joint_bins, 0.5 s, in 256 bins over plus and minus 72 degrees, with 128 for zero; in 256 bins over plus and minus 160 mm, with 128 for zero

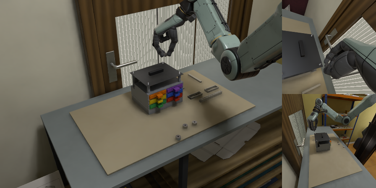R joints 1 37 84 32 -99 -49, 716 103 185, 1 0 -100, 51 86 0, 8, tips 19 41 148, 31 69 150, 8 68 149, -13 52 67. Torso joints 748. Base. Camera -287 491 654, 82 -22 -53, -29 -95 -6

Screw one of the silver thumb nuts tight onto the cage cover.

127 139 105 139 114 87 1 128 130 128 128 128 128 128 128 128 128 128 128 128 128 128 128
